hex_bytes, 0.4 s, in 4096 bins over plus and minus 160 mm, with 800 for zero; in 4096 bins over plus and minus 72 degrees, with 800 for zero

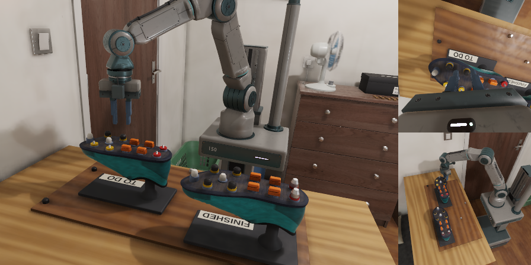R -217 285 817, 0 100 0, 100 0 7, 28. Base. Camera 1334, 2 36 93, 100 -6 0

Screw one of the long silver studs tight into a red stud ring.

717CF28357FF7FD378BF2800800800
